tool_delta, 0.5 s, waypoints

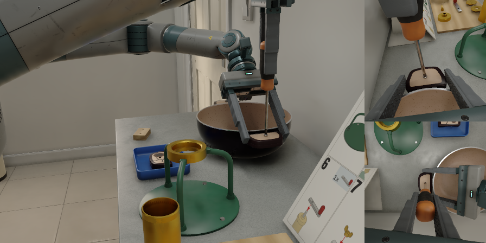R 171 147 761, 0 100 -1, -3 1 100, 29. L 169 297 767, 15 64 -75, -98 0 -20, 81. Base. Camera 383, -1 32 95, 100 4 0

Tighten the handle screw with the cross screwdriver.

R501500502500500642471 L500500500500500500494 B500500500
